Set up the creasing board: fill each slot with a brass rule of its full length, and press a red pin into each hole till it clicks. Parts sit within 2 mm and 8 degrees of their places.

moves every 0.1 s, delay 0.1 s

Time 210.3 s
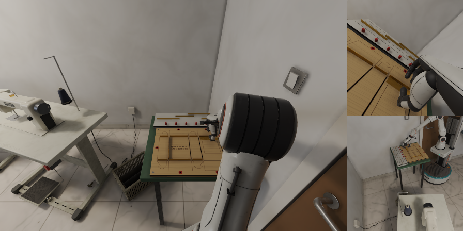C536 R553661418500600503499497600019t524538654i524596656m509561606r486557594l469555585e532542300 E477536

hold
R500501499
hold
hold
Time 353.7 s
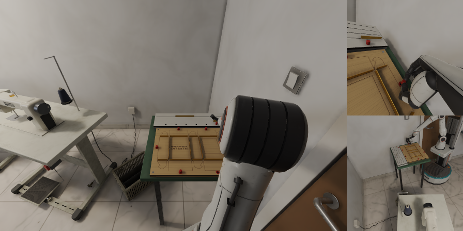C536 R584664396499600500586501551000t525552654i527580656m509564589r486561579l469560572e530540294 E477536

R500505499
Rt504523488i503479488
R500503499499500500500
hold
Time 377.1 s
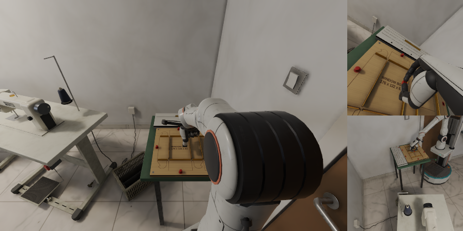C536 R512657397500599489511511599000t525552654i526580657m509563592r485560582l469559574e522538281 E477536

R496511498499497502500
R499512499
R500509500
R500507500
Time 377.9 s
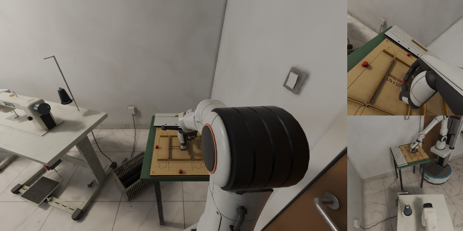C536 R511663397499599488507512599000t525552654i526580657m509563592r485560582l469559574e522538285 E477536

R501500499
R502501498
R502503498
R502504498
R501504499
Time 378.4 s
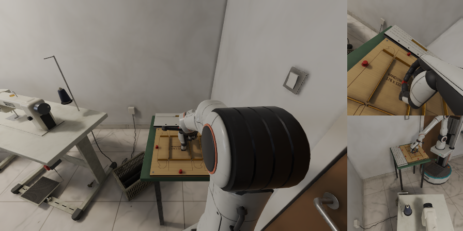C536 R511664396499599488507512599000t525552654i526580657m509563592r485560582l469559574e522538285 E477536

R500503500
R500503500
R501503499
R501502499
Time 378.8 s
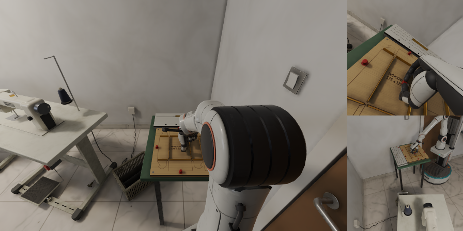C536 R511666396499599488507512599000t525552654i526580657m509563592r485560582l469559574e522538286 E477536

R500502500
R500502500
R500502499
R500499499
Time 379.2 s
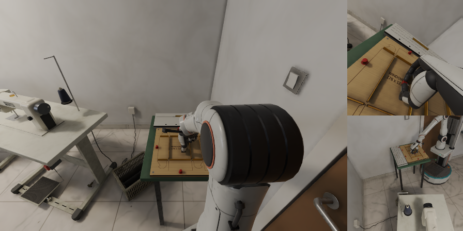C536 R511667396499599488507512599000t524552654i526580657m509563592r485560582l469559574e522538287 E477536

hold
hold
hold
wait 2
Rt500502500i500497499
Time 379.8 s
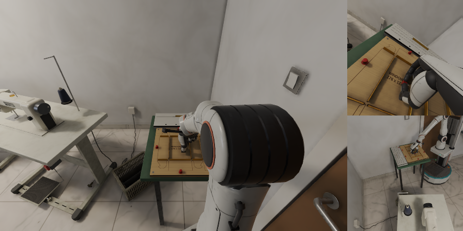C536 R511667396499599488507512599000t524552654i526580657m509563592r485560582l469559574e522538287 E477536

Rt500501500i500499500
Rt500499500i500501500
Rt500499500i500502500
Rt500498499i500502499
Rt500497500i500503500
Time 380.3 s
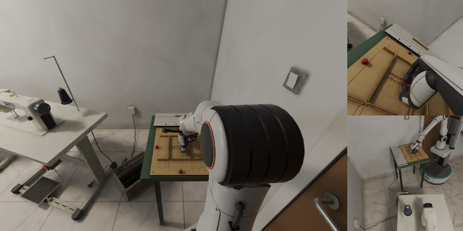C536 R511667396499599488507512599001t524550655i526581657m509563592r485560582l469559574e522538287 E477536

Rt500493500i499507500m500499503r500499503l500499502
Rt500495500i499507500m500499508l501498505
Rm500500509r500498509l500499505
Rt500499500i499503500m500500508l500500504
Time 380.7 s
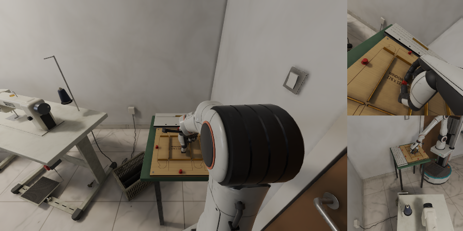C536 R511667396499599488507512599009t524545654i525588657m509562595r486559584l469557576e522538287 E477536

Rm500500503r500499506l500500504
Rm500500503r500500503
R500499500m500500503r500500503l501500502
R500495500l501500502
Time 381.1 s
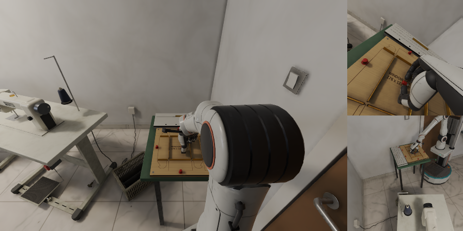C536 R511667396499599488507512599011t524544654i525590656m509562603r486557592l469557582e522538287 E477536

R501491499l501499501
R501485499i500499500l501499501
R500481499l501499501
R500478500
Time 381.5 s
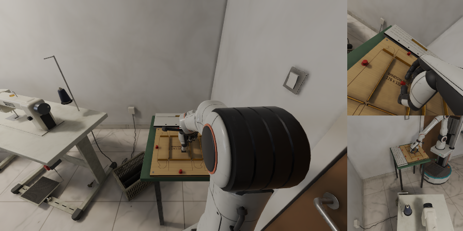C536 R511662396499599488507512599011t524544654i524591657m509562605r486557594l470556584e522538283 E477536

R500480499
R500488499i500499500
R500497500500500500500
hold
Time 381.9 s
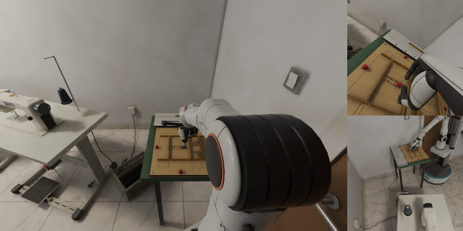C536 R511655396499599488507512599011t524544654i525590657m509562605r486557594l470556584e522538280 E477536

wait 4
R501500500
hold
hold
R500495499500500498500
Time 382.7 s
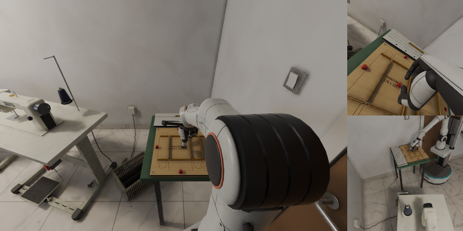C536 R512656396499599488507512599011t524544654i525590657m509562605r486557594l470556584e522538280 E477536

R499491499501499495500
R498490499501498491500
R498491499501498488500
R497494500501497486500
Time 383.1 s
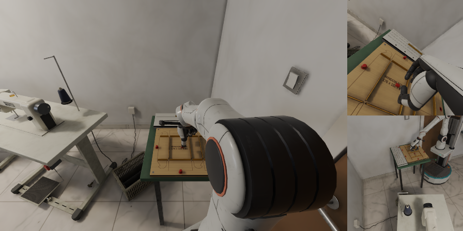C536 R512652396509599490506510599011t524544654i525590657m509562605r486557594l470556584e522537278 E477536

R497498500501496484500
R497501500502496483500
R498502500502496483500
R498501499502496483500
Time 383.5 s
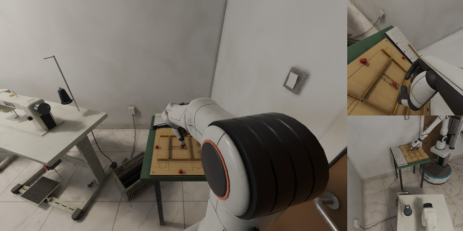C536 R512651397532594494503506600011t524544654i525590657m509562605r486557594l470556584e521538280 E477536

R498502499502497483500
R498505499501497483500
R498509500501496483500
R498512500502496483500
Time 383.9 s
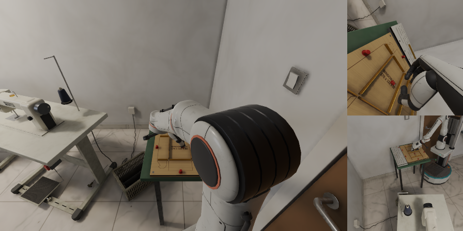C536 R512652397553585498499503600011t524544654i525590657m509562605r486557594l470556584e518538284 E477536

R499514499502496483500
R499514499501497485500
R499513499501497486500
R500508499501498490500
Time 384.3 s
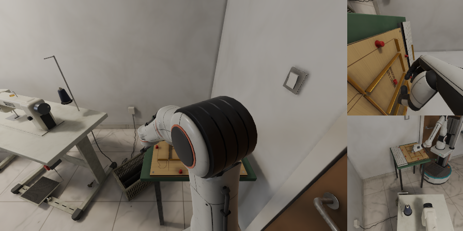C536 R512657397574568504494501600011t524544654i525590657m509562605r486557594l470556584e510541296 E477536

R500505499500499494500
R501502500500499498500
hold
R501499499500500500500
